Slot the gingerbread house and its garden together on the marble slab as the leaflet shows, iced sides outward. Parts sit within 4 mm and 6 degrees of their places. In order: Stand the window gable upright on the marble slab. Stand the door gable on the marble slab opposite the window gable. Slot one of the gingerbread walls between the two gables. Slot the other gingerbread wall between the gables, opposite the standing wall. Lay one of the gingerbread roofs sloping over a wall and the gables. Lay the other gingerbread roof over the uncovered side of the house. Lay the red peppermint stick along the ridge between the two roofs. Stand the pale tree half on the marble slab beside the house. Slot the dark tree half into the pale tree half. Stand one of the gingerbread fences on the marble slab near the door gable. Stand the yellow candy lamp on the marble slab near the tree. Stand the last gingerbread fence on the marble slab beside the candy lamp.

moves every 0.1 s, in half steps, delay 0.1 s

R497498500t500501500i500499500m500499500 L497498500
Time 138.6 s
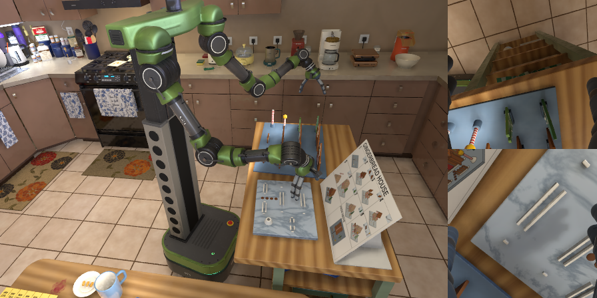C535 R577714476515599498423511438126t500425646i512574647m488574647e475676496 L628690668511599503586492450126t500575645i512426647m488426647e534666638

R498498501499496498500t500509500i500491500m500491500 L486500499501500502500
R500496506499492496500t500512500i500488500m500488500 L469502500504500502500
R505492515498482491500t500511500i500489500m500489500 L436508499510502505500
R508488522497470487500t500510499i500490499m500490499 L401514501516504507500
R512484529494462484500t500511500i500489500m500489500 L372518502520504511500
R515482532493456480500t500511500i500489500m500489500 L357522502523504512500
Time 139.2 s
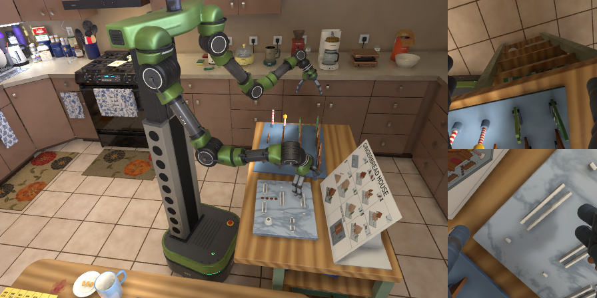C535 R578713478518598498428512432104t500439646i512560647m488560647e474676497 L621692668509599507586496449126t500575645i512426647m488426647e530669637

R516480534492454478500t500512500i500488500m500488500 L348522501523504514500
R517482535493454477500t500511500i500489500m500489500 L345524501523504514500
R517482535493454477500t500511500i500489500m500489500 L345522501523504514500
R517484535495454478500t500511500i500488500m500488500 L344522500523504514500
R516482534495454478500t500512500i500488500m500488500 L344520500523504514500
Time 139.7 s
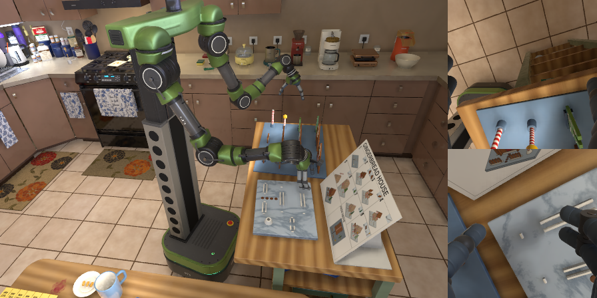C535 R581710485532595501453517413070t500456646i512543647m488543647e475676497 L594696669502598522584510447126t500575645i512426647m488426647e511680629

R516482534495454478500t500512500i500488500m500488500 L344520500524504516500
R516482534493454477500t500512500i500488500m500488500 L346518498524504516500
R516482534493452477500t500502499i500498499m500498499 L347520497523504514500
R516482534493454477500t500511497i500491498m500491498 L365516497520502514500
R516482534495454475500t500505500i500495500m500495500 L392512498516502513500
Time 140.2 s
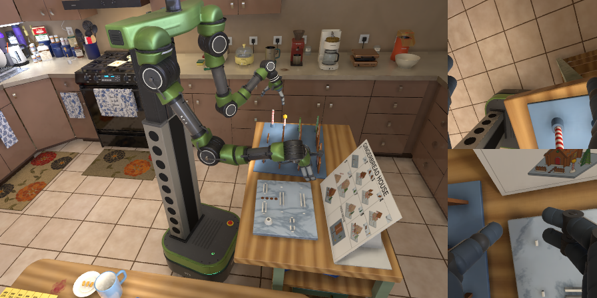C535 R585707492544589508484517403039t500472646i512527647m488527647e477675497 L564700670494593537581526448126t500575645i512426647m488426647e490686618

R516482534496454477500t500509498i500493499m500493499 L428506499
R516484534496454477500t500518494i500485496m500485496 L457502500
R517482535496454477500t500503499i500497499m500497499
R516484537496454477500t500509497i500492498m500492498 L493500501501500502500
R516480537495454475500t500490504i500507503m500507503
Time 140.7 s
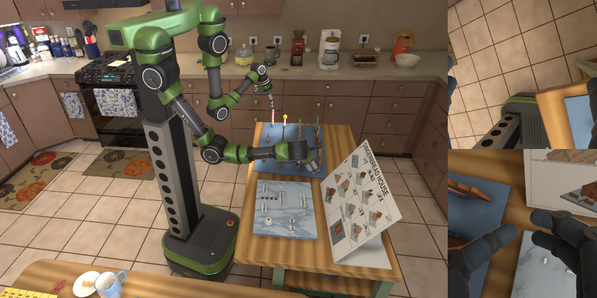C535 R589704498553582520516514402011t500487641i512515644m488515644e481673496 L550702669489590543579534449126t500575645i512426647m488426647e480687611

R514480535495454475500
R513482534496454477500
R515482532496454477500
R515484532496454477500
R516482534498454476500
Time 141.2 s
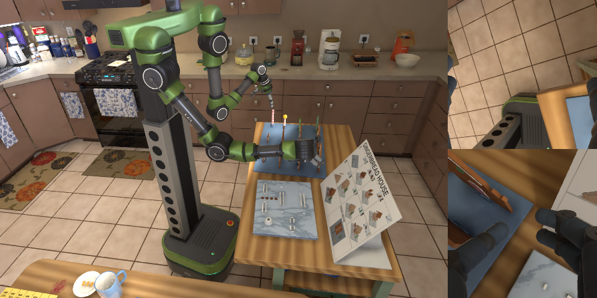C535 R592700506557574535547506412026t500478645i512521647m488521647e487669496 L550702670489589544579535449126t500575645i512426647m488426647e480687611

R512482532497460479500
R508484525498468483500
R504488517498478489500
hold
hold
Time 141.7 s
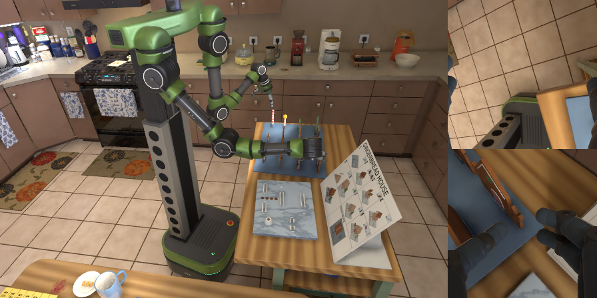C535 R595697511556568548567497426027t500478645i512521647m488521647e493664495 L550702670489589544579535449126t500575645i512426647m488426647e480687611

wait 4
R496498498 L496498498
hold
hold
R496498498 L494498500
hold
hold
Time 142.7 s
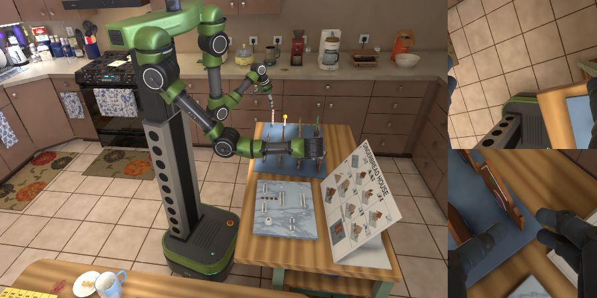C535 R595697512555567549569496428027t500478645i512521647m488521647e493664495 L550702669489589544579535449126t500575645i512426647m488426647e479687611

L497498500
hold
R497496500 L497496500
R497488500e502488499 L497488500e500490500
R497474500e502474499 L497474500e500476500
R497464500e502464499 L497464500e500466500
R496466498e502464499 L497466500e500466500
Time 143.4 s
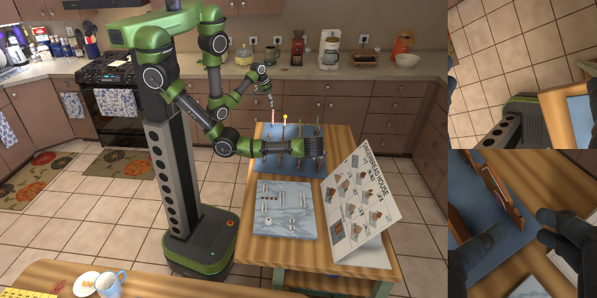C535 R595696512555567549569496428027t500478645i512521647m488521647e493663495 L549700669489589544579535449126t500575645i512426647m488426647e479686611

hold
hold
R497496500
L499498498
hold
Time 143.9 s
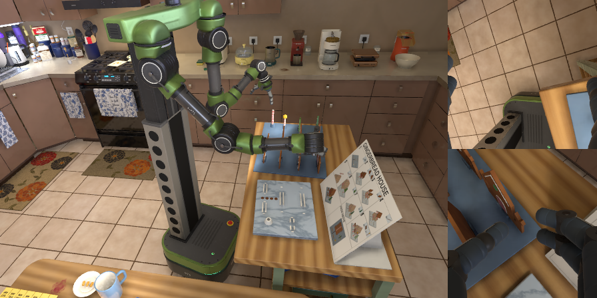C535 R595692512555567549569496428027t500478645i512521647m488521647e493659495 L549696669489589544579535449126t500575645i512426647m488426647e479681611

hold
hold
B500499502
B502497511
B505493525
B509488541
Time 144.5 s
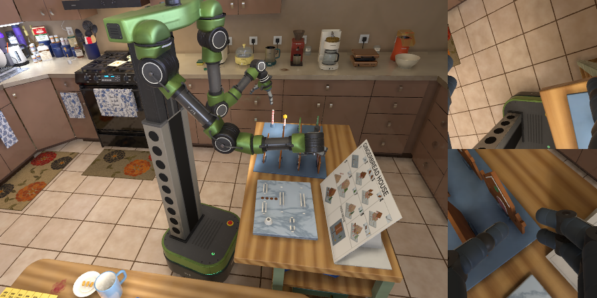C535 R596692513555567550570496429027t500478645i512521647m488521647e494659495 L548696670489589543579535450126t500575645i512426647m488426647e479681610

B512483554
B515480565
B516479572
B517478577
B517478578
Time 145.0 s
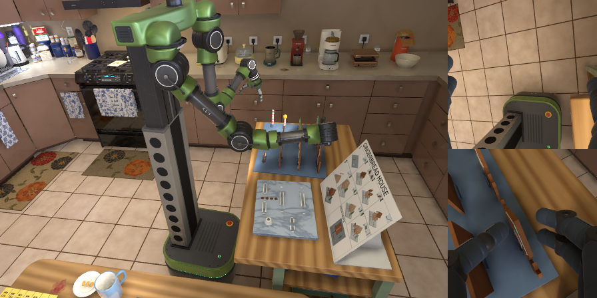C535 R606692534544567559582496443027t500478645i512521647m488521647e510658497 L530696679480589540588535466126t500575645i512426647m488426647e473681607

B517478576
B516480569
B513483560
B510486548
B507490535
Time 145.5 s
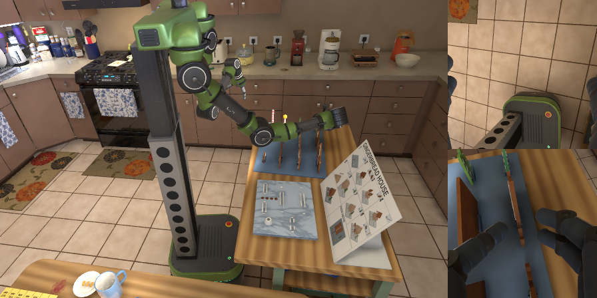C535 R614692565528567569594496466027t500478645i512521647m488521647e530659505 L503696686471589534593535489126t500575645i512426647m488426647e466681602

B504494520
hold
hold
hold
hold
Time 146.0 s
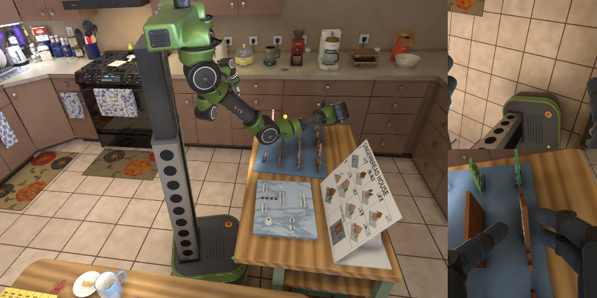C535 R614692573523567570596496473027t500478645i512521647m488521647e534659507 L495696686469589532594534496126t500575645i512426647m488426647e464681600

hold
hold
R502514499
R504530502
R508546509
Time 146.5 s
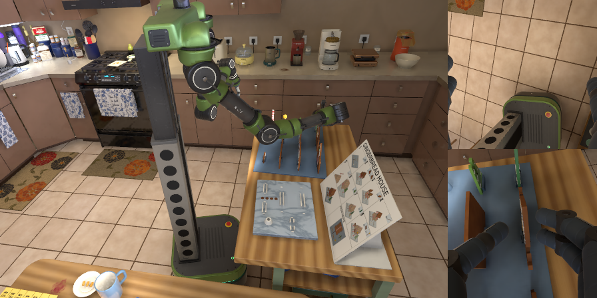C535 R614692573523567570596496473027t500478645i512521647m488521647e535659507 L495696686468589532594535496126t500575645i512426647m488426647e464681600

R511552519502498499500
R512550529
R513548536
R511540538500500500500
R509534535
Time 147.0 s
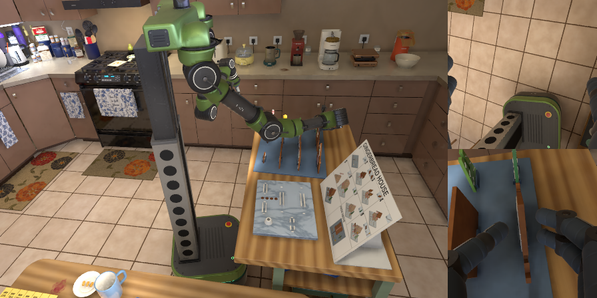C535 R617701577523567571596496473027t500478645i512521647m488521647e538655510 L495696686469589532594535496126t500575645i512426647m488426647e464681600

R505520525
hold
hold
Rt500503500i500495500m500495500
Rt500504500
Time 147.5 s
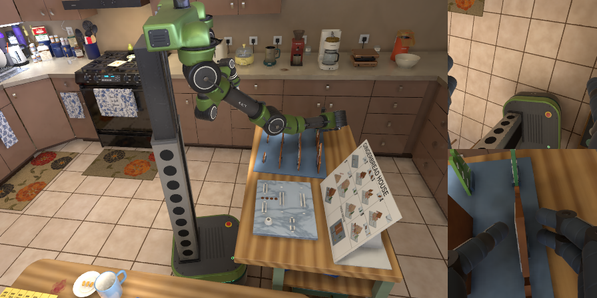C535 R618706582523567571596496473027t500478645i512521647m488521647e541651513 L495696686469589532594535496126t500575645i512426647m488426647e464681600

Rt500504500i500495500m500495500
Rt500504500i500494500m500494500
Rt500504500i500495500m500495500
Rt500504500i500494500m500494500
Rt500504501i500494500m500494500
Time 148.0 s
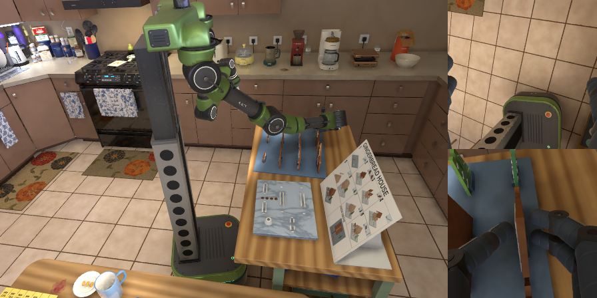C535 R618706582523567571596496473014t500483645i512514647m488514647e541651513 L495696686469589532594535496126t500575645i512426647m488426647e464681600

Rt500504501i500494500m500494500
Rt500505500i500494500m500494500
Ri500495500m500495500
Rt500505497i500497498m500497498
R497500497t500509495i500494496m500494496
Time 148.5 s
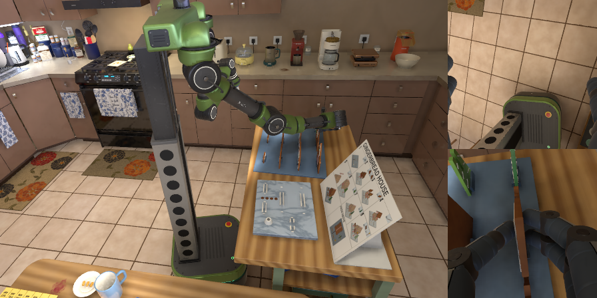C535 R618706582523567571596496473004t500487646i512508648m488508648e541651513 L495696686469589532594535496126t500575645i512426647m488426647e464681600

Rt500512494i500492495m500492495
hold
Rt500510496
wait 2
R497484500
R496468498
R496450498500502500500
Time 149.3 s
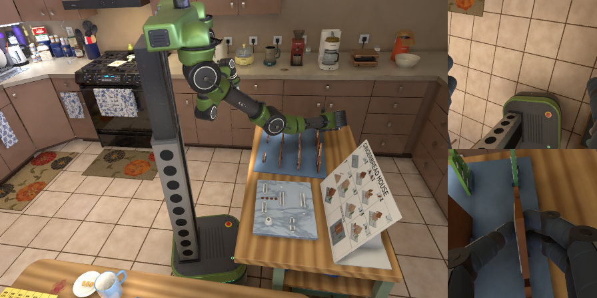C535 R618706582523567571596496473002t500488645i512508646m488508646e541651513 L495696686469589532594535496126t500575645i512426647m488426647e464681600

R493436492501504502500
R490418482501512502500
R484402466501520504500
R477392443501532504500
R472388421501540504500
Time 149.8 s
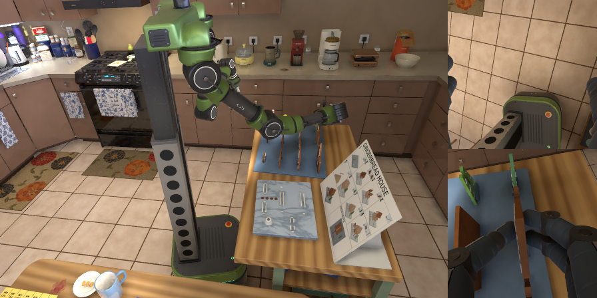C535 R618694580526567570595497468002t500488645i512508646m488508646e537656511 L495696686468589532594535496126t500575645i512426647m488426647e464681600

R466396402503548503500
R463404389501550502500
R464418381500552500500
R468430377500552500500
R471446374500552500500
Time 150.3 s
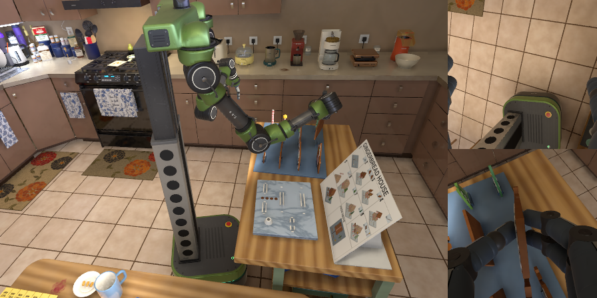C535 R613675563544568559581498442002t500489645i512508646m488508646e523667502 L495696686469589532594535496126t500575645i512426647m488426647e464681600

R473456373500554500500
R474466372499554498500
R473472370497554500500
R473480370497552500500
R470486370497552500500
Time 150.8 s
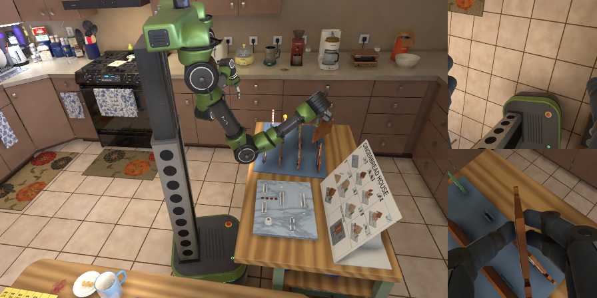C535 R608667538561568540556498417002t500489645i512508646m488508646e511674495 L495696686468589532594535496126t500575645i512426647m488426647e464681600

R470492370497552500500
R470496370496554501500
R469498371497554503500
R469500371497554503500
R469502371497554500500
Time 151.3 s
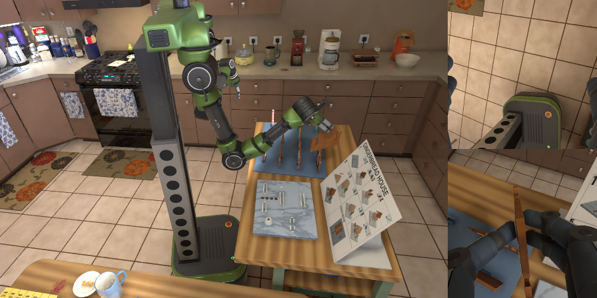C535 R603665513571569515525496403002t500489645i512508646m488508646e500678491 L495696686469589532594535496126t500575645i512426647m488426647e464681600

R469504371496554501500
R469508371496554501500
R470508373496554501500
R470510373497554500500
R471512372497554500500
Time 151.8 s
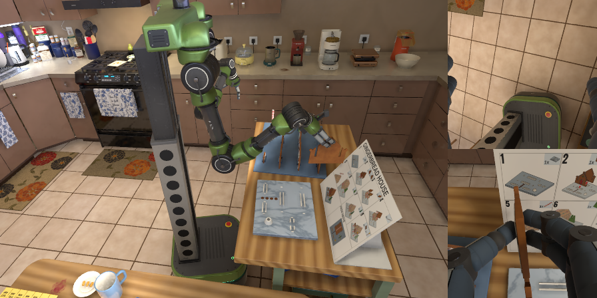C535 R598666488571570489490494401002t500489645i512508646m488508646e490680489 L495696686469589532594535496126t500575645i512426647m488426647e464681600

R473514370497554500500
R476514371497554500500
R477516369496554501500
R480516369497554500500
R482518368497554500500
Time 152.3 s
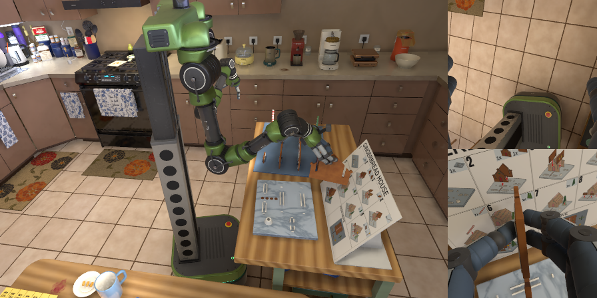C535 R593669463562570464456493411002t500489645i512508646m488508646e485681489 L495696686469589532594535496126t500575645i512426647m488426647e464681600

R482518368496552498500
R482518365496552498500
R482518365496554498500
R486520364496554498500
R488524363496554498500
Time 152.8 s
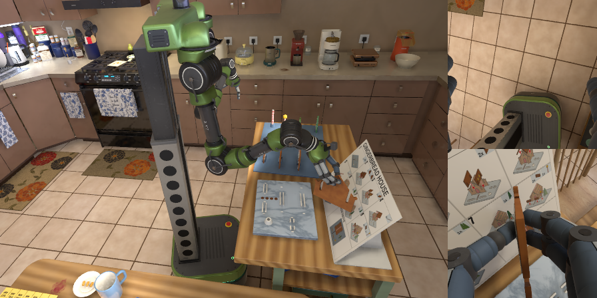C535 R590673437546569444428492431002t500489645i512508646m488508646e486681487 L495696686469589532594535496126t500575645i512426647m488426647e464681600

R493530361496554498500
R498536359499552498500
R501542357499552498500
R504544357499552496500
R505542359498550494500
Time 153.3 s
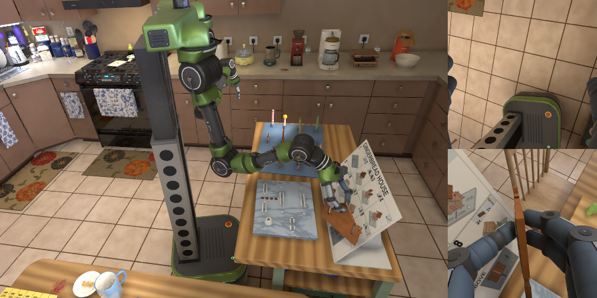C535 R588679410524568430408492461002t500489645i512508646m488508646e493679481 L495696686469589532594535496126t500575645i512426647m488426647e464681600

R506538366499548493500
R506532387499540493500
R504526412499532496500
R503516445
hold
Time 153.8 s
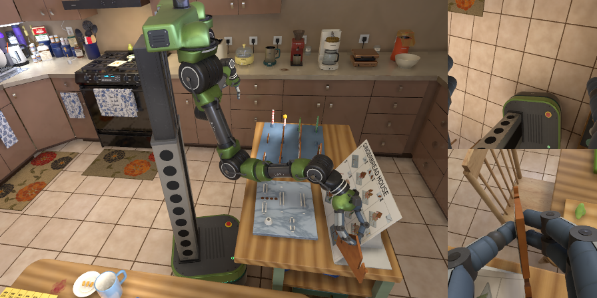C535 R589686385504567426401495490002t500489645i512508646m488508646e502675473 L495696686469589532594535496126t500575645i512426647m488426647e464681600

R499502490
hold
hold
hold
hold
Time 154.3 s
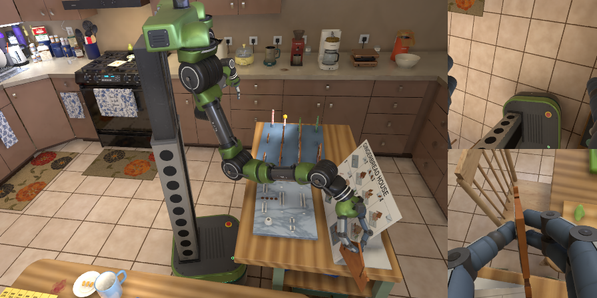C535 R589688381501567425400495494002t500489645i512508646m488508646e504674471 L495696686468589532594535496126t500575645i512426647m488426647e464681600

hold
R498498504
hold
hold
R497498503
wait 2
B500502500
Rt500509497i500491496m500491496 B501507498
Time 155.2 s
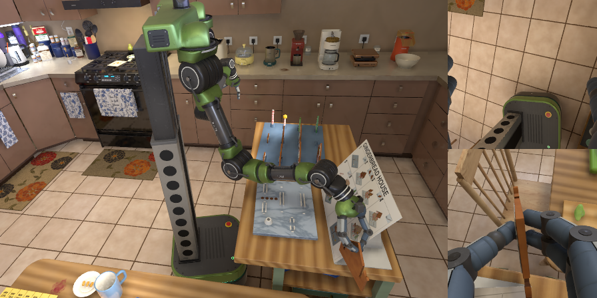C535 R589688382501567425400495494002t500489645i512508646m488508646e504675471 L495696686468589532594535496126t500575645i512426647m488426647e464681600

B502515496
B504524493
B505533491
B506540489
B507547488
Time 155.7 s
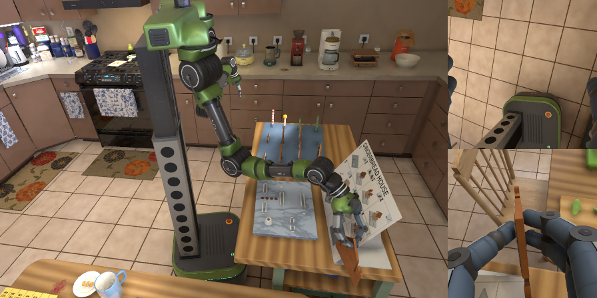C535 R587688388500567426400495495003t500488645i512508646m488508646e503675479 L498696693469589533594535494126t500575645i512426647m488426647e466681609

B508553486
B509559484
B510564483
B510568482
B511571481
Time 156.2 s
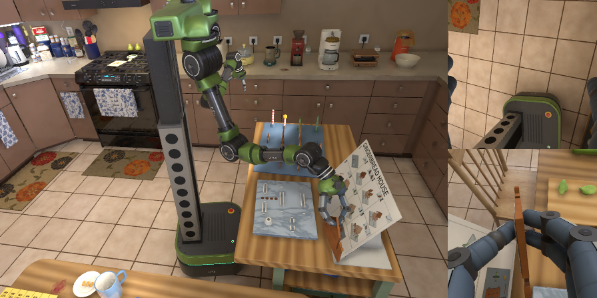C535 R580688409496567426400495501003t500488645i512508646m488508646e501675505 L508696719471589534593535489126t500575645i512426647m488426647e471681636

B512573480
B512574480
B512575480
B512574480
B512573480
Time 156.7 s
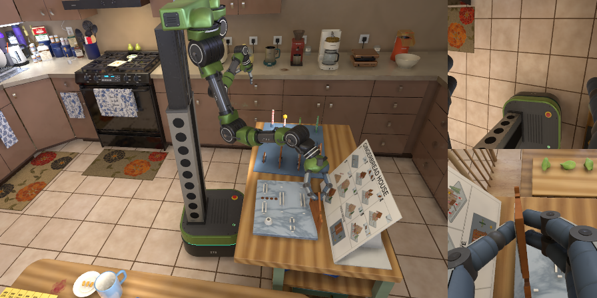C535 R574688439491567426400495507003t500488645i512508646m488508646e502674539 L523696753473589536592535483126t500575645i512426647m488426647e481681672

B511570481
B510566482
B509561483
B508557485
B508551486
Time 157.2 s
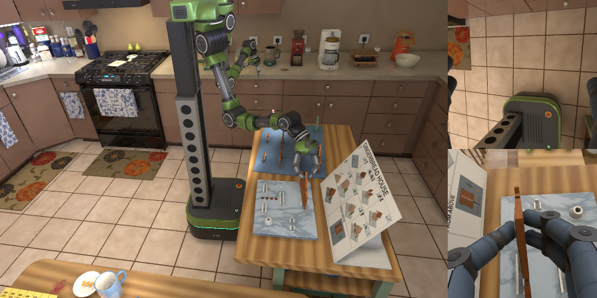C535 R569687466486566426401495514003t500488645i512508646m488508646e504675571 L540697783476589538591535477126t500575645i512426647m488426647e492681705

B507544488
B506537490
B504529493
B503521494
B502512496
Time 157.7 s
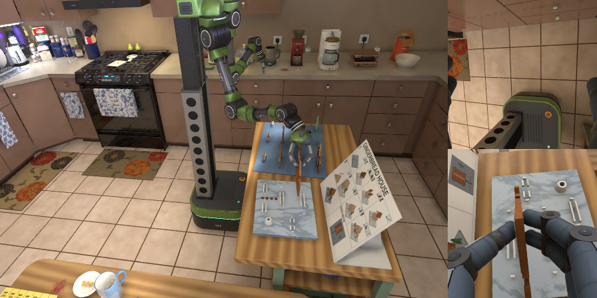C535 R568687484483566427402495518003t500488645i512508646m488508646e507675590 L551697802477589539590535473126t500575645i512426647m488426647e500681725

hold
hold
hold
hold
hold
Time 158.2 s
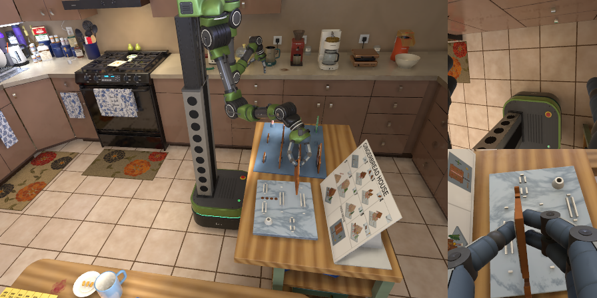C535 R567688485483567427402495519003t500488645i512508646m488508646e507675593 L553696803478589539590535473126t500575645i512426647m488426647e501681728

hold
R503502497
R508510485
R518524469
R526536457500502500500
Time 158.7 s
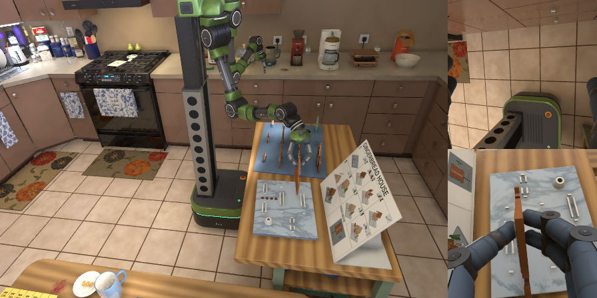C535 R568688485483566427402495519003t500488645i512508646m488508646e507674593 L553696803478589539590535472126t500575645i512426647m488426647e501681728

R532542451
R530544455
R522542468
R511538482500500497500
R503528495
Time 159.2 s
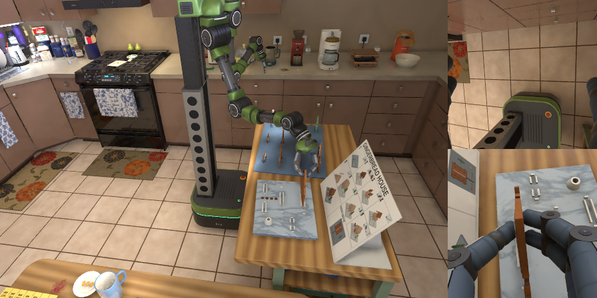C535 R573696476482566428402495520003t500488645i512508646m488508646e512671586 L553696803478589539590535472126t500575645i512426647m488426647e501681728

hold
hold
hold
hold
hold
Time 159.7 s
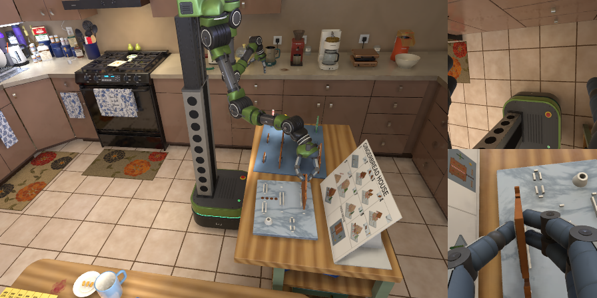C535 R574700475483567428402496520003t500488645i512508646m488508646e512670586 L553696803478589539590535473126t500575645i512426647m488426647e501681728

R496500498
R496504495500498500500
R495506494
R495510497
R497512500
R498514501
